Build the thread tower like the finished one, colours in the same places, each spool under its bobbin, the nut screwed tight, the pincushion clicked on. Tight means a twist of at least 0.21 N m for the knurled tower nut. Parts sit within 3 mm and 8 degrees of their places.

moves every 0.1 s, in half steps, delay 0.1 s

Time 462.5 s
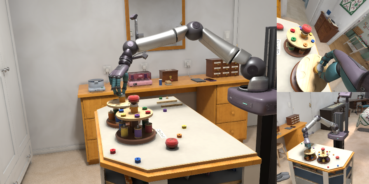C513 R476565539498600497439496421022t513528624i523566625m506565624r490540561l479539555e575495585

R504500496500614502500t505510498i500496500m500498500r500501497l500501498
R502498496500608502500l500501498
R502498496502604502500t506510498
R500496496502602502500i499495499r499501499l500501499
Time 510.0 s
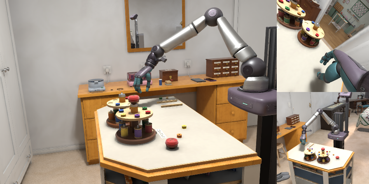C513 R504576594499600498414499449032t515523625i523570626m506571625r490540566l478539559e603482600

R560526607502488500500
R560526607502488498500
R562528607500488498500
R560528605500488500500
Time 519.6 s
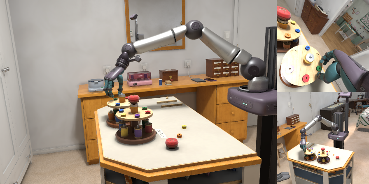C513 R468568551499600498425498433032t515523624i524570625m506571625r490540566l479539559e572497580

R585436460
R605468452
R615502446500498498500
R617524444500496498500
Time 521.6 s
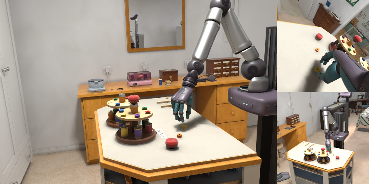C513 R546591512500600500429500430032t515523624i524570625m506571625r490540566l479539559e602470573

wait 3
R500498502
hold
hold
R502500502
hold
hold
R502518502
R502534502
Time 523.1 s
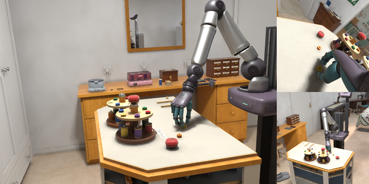C513 R546597513501600499429500430032t515523624i524570625m506571625r490540566l479539559e596474574

hold
hold
hold
Rt500506500i500495500m500495500
Rt500504500i500496500m500497500
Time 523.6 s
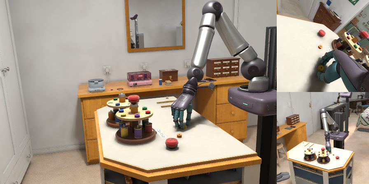C513 R546599513500600499429500430032t515523624i524570625m506571625r490540566l479539559e593475575

Rt500506499i500499500r500501499l500500499
Rt500504500i500497500m500496500r500501500l500500501
Ri500496500r500500501l500500501
Rt500502500m500496500r500500501
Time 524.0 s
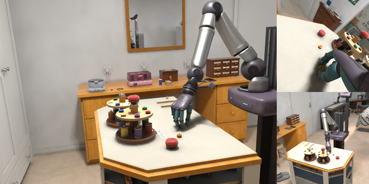C513 R546599513500600499429500430022t515529624i524567625m506567625r490541565l479539559e593475575

Rt500503500i500496500m500496500
Rt500502500i500498500m500498500
Rt500503499r500500499l500500499
Rt500505498m500499499r500500497l501500497
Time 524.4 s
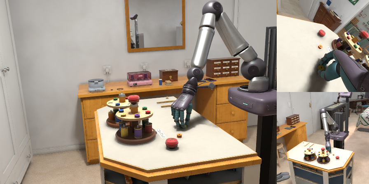C513 R546599513500600499429500430016t515531624i524562625m506562625r490540566l479539560e593475575

R500496502t500506498i499498499m500497499
R494476504r500500497l501500497
R484454506500498500500i499497499r500500497l500500498
R460436513r500500497l500500498
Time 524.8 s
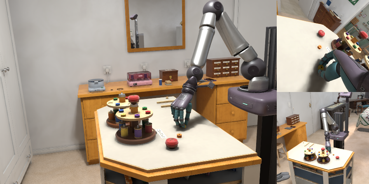C513 R545597513500600499429500430015t515532624i523562625m506562625r490540563l479539556e594475575

R436428519500496500500l500501498
R414430524500496500500
R404436526500496500500r500501499l500501499
R399444528500496500500
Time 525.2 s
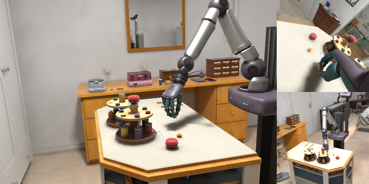C513 R534586516500600500431500428015t515532624i523562625m506562625r490540560l479540554e601471574

R397448530500496500500
R395452530500496502500
R393454530500496502500
R393456530500494502500
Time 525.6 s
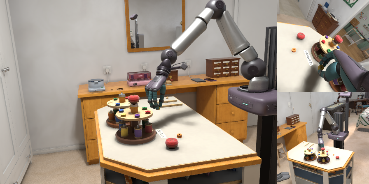C513 R516577520500600500432500426015t515532624i523562625m506562625r490541560l479540554e597473575

R391458530
R391460530500496500500
R395468530500496500500
R416488524
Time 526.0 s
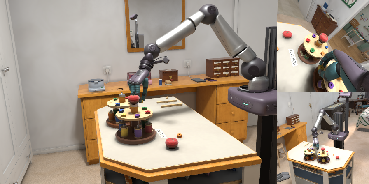C513 R497570526500600500435500424015t515532624i523562625m506562625r490541560l479540554e588479575

R440508519
R468514509500498502500
hold
hold
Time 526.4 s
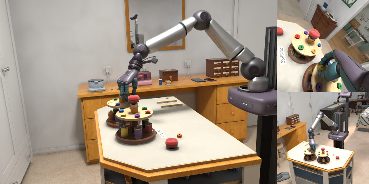C513 R487571528500600500436500423015t515532624i523562625m506562625r490541560l479540554e580486576

hold
R502500500
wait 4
R504504500498500504500
R506510500496500508500
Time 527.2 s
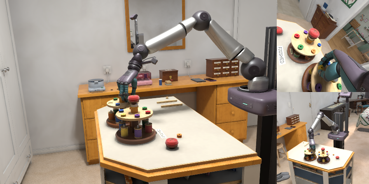C513 R486571528500600500436500423015t515532624i523562625m506562625r490541560l479540554e580486576

R506512500
R506512500
R504508500498500502500
hold
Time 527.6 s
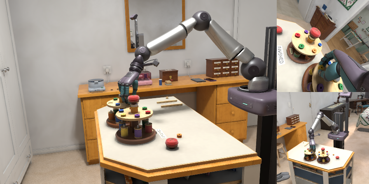C513 R487573528497600498436496423015t515532624i523562625m506562625r490541560l479540554e580486578

hold
R502498500
hold
hold
Rt500502500i500499500m500498499
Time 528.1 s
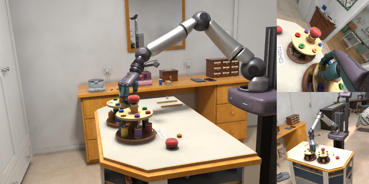C513 R487573528496600497436495423015t515532624i523562625m506562625r490541560l479540554e580487578

Rt500499500i500500501m500499500
Rt500498500i500502500m500502500
Rt500496500i500504500m500505500
hold
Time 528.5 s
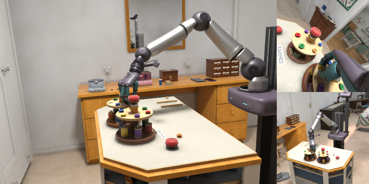C513 R487573528496600497436495423017t515531624i523562626m506563625r490541560l479540554e580487578

Ri500503500m500504500r500500502l500500501
Rt500498500i500502500l500499503
Rt500498500i500502500l501498503
R504486500r500500502l501499503
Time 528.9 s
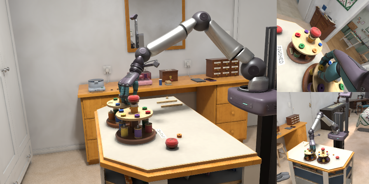C513 R487573528496600497436495423025t515527624i523566625m506568625r490541561l478540555e580487578

R506462498l500500502
R526450482t500497500i500503500m500502500r500500502l500500502
R557456457502498498500r500500502
R585476434l500500501
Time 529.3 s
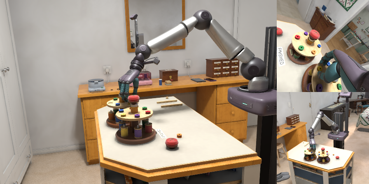C513 R488569527496600497436495423028t515526624i523568625m506569625r490541563l479539558e583484578

R597492422502496498500r500500502
R603506420r500499501
R603514420502496498500
R603520420
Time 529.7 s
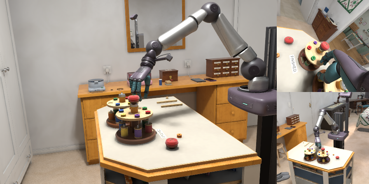C513 R503567515497600498437497422032t515524624i524570625m506570625r490541566l478539559e591476572

R601524422502496496500
R599532424
R597542426500496498500
R591556432500496498500
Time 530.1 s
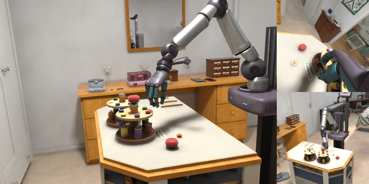C513 R520571501499600499439499421032t515523624i524570625m506570625r490540566l479539559e597471566

R581574439
R563584453500498498500
R543584471
R524566486
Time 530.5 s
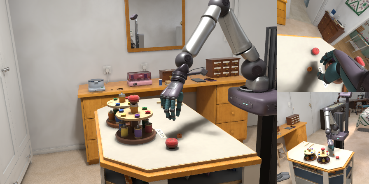C513 R534582490500600500440499420032t515523624i524570625m506570625r490540566l479539559e596471559

R510538496
R504514500
hold
hold
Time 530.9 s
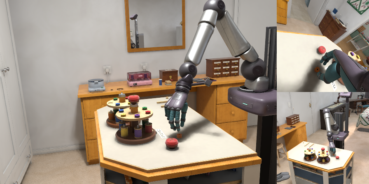C513 R537591488500600499440500420032t515523624i524570625m506570625r490540566l479539559e591475557

hold
hold
hold
R500496504
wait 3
R502518502
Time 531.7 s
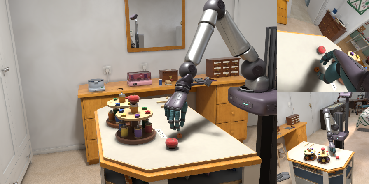C513 R537591489500600499440500420032t515523624i524570625m506570625r490540566l479539559e591474558

R502534502
R502542502
R502536502
R502526502
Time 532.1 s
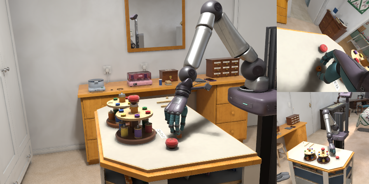C513 R537596489500600499440500420032t515523624i524570625m506570625r490540566l479539559e587477557

R502516502
hold
hold
hold
